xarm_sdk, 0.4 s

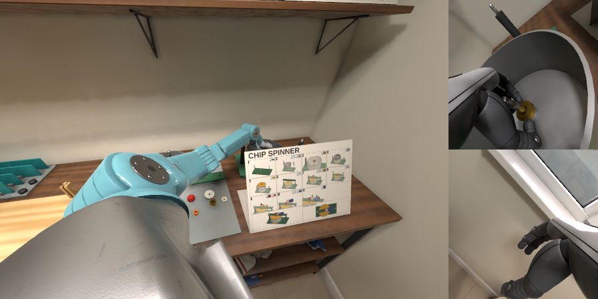R 411 -402 283, 0 0 -100, 97 -26 0, 60, tips 15 9 125, 24 84 126, 6 84 125. L 600 481 39, 0 0 -100, -100 3 0, 19, tips 17 -23 107, 17 -70 108, 6 -43 73. Base. Head 58 38. Camera 97 73 577, 42 67 -61, 85 -53 0
right.set_servo_cartesian([410.8, -401.7, 283.3, -179.9, -0.2, 75.0])
right.set_gripper_position(532)
right.move_thumb(14.8, 8.9, 124.7)
right.move_index(23.6, 83.9, 125.9)
right.move_middle(6.3, 84.1, 125.3)
left.set_servo_cartesian([600.4, 480.8, 39.3, 179.9, -0.2, -91.7])
left.set_gripper_position(165)
left.move_thumb(17.3, -23.0, 106.8)
left.move_index(17.2, -69.9, 108.2)
left.move_middle(6.2, -43.3, 73.2)
base.move(0.0, 0.0, 0.0)
head.move(58.0, 37.6)

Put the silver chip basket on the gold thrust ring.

right.set_gripper_position(530)
right.move_thumb(14.9, 8.9, 124.7)
right.move_index(23.5, 83.5, 125.9)
right.move_middle(6.2, 83.6, 125.3)
left.set_servo_cartesian([600.4, 480.6, 68.1, 179.9, -0.2, -91.7])
left.set_gripper_position(169)
left.move_thumb(17.2, -23.3, 106.8)
left.move_index(17.3, -69.2, 108.2)
left.move_middle(6.2, -43.3, 73.7)
base.move(-0.1, -0.1, 0.0)
head.move(57.9, 37.6)
